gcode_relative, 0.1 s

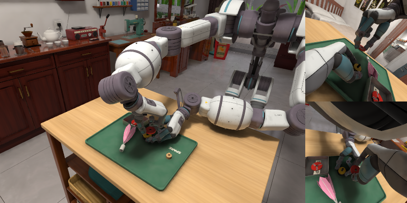R 840 -228 95, -13 -11 -99, -76 65 3, 19, tips 20 30 153, 23 83 154, 9 55 79. L 800 -258 19, 57 -69 -45, -77 -63 -1, 20, tips 25 -29 153, 24 -84 155, 9 -56 78. Camera 1335 80 548, -74 -46 -50, -54 84 3

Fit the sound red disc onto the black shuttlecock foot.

T1 G91 G1 X-8.7 Y-8.0 Z-1.8 A-0.1 B-0.2 C3.7 S3.9
T2 G91 G1 X0.0 Y0.0 Z0.0 A0.0 B0.0 C0.0 S5.1
